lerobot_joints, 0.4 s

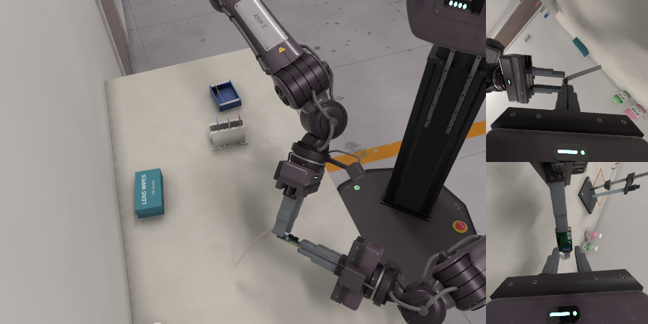R joints 69 54 -87 113 -45 -52 -142, 568 -180 146, 71 -2 -71, 70 -3 71, 30. L joints 57 10 -89 43 -4 59 99, 580 -129 130, -4 -100 0, 71 -3 -71, 0. Torso joints 766. Camera 945 2 850, -52 -36 -77, -49 87 -7
{"right_j1.pos": 69.2, "right_j2.pos": 54.2, "right_j3.pos": -87.4, "right_j4.pos": 113.3, "right_j5.pos": -45.1, "right_j6.pos": -51.9, "right_j7.pos": -142.0, "right_grip.pos": 27, "left_j1.pos": 57.0, "left_j2.pos": 9.9, "left_j3.pos": -89.1, "left_j4.pos": 42.5, "left_j5.pos": -3.5, "left_j6.pos": 59.2, "left_j7.pos": 98.7, "left_grip.pos": 0, "t1.pos": 766.5}

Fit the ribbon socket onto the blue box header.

{"right_j1.pos": 69.2, "right_j2.pos": 54.2, "right_j3.pos": -87.5, "right_j4.pos": 113.3, "right_j5.pos": -44.8, "right_j6.pos": -51.9, "right_j7.pos": -142.2, "right_grip.pos": 0, "left_j1.pos": 57.0, "left_j2.pos": 9.8, "left_j3.pos": -89.0, "left_j4.pos": 42.5, "left_j5.pos": -3.6, "left_j6.pos": 59.3, "left_j7.pos": 98.8, "left_grip.pos": 0, "t1.pos": 766.5}
